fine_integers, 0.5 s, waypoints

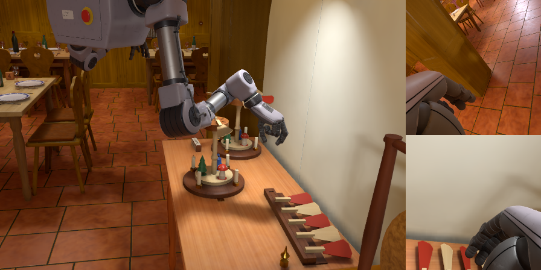R 316 -458 1086, 6 -5 -100, 21 -98 6, 31, tips 15 24 124, 23 70 125, 5 70 125, -11 40 66, -27 37 59. L 593 425 1247, 0 0 -100, -100 0 0, 96, tips 15 12 123, 26 -105 124, 5 -106 125, -16 -106 122, -40 -102 103. Base. Camera -767 -913 1526, 77 53 -35, 57 -82 3
31648,-45830,108581,30676,3216,785,3120,1513,2373,12410,2255,7000,12509,500,6986,12524,-1133,4029,6568,-2701,3745,5949,59268,42478,124743,22210,-22212,6,9600,1504,1198,12309,2592,-10543,12444,500,-10619,12530,-1612,-10634,12168,-3972,-10202,10318,0,0,0

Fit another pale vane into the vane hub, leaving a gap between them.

24266,-55610,98859,30381,-5654,378,3144,1521,2353,12413,2289,7004,12508,500,6994,12520,-1143,4027,6578,-2726,3729,5890,59262,42477,124737,22215,-22215,1,9600,1500,1196,12309,2592,-10542,12444,500,-10618,12530,-1612,-10634,12168,-3972,-10202,10318,-3,2,0
